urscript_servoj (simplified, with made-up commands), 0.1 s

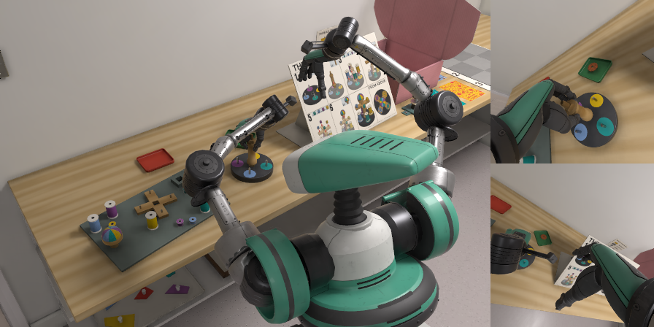R joints 152 40 -83 85 -88 99 -136, 573 -168 323, 0 0 -100, 100 0 0, 96, tips 15 -12 123, 21 106 124, 4 106 125, -13 107 122, -28 104 102. L joints 131 11 -95 77 71 -90 87, 661 -12 98, 3 -1 -100, -92 -38 -2, 16, tips 15 -32 123, 25 -64 125, 5 -61 124, -10 -43 56, -22 -42 51. Torso joints 79. Base. Camera -442 521 960, 72 -33 -61, -42 -91 -1
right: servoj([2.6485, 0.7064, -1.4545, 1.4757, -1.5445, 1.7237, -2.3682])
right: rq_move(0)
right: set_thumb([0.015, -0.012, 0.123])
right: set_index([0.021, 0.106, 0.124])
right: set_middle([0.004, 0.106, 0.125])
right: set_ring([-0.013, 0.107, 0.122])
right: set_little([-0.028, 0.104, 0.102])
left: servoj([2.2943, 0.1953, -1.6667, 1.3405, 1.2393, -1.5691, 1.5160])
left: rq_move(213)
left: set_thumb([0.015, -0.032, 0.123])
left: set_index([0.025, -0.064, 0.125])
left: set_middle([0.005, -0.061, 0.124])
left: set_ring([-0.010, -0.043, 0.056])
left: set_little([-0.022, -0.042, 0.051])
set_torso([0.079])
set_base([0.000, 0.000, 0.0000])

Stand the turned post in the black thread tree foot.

right: servoj([2.6476, 0.7057, -1.4550, 1.4744, -1.5449, 1.7231, -2.3688])
left: servoj([2.2876, 0.1995, -1.6699, 1.3495, 1.2338, -1.5650, 1.5222])
left: rq_move(253)
left: set_thumb([0.019, -0.059, 0.112])
left: set_index([0.021, -0.048, 0.120])
left: set_middle([0.005, -0.049, 0.118])
left: set_little([-0.021, -0.041, 0.051])
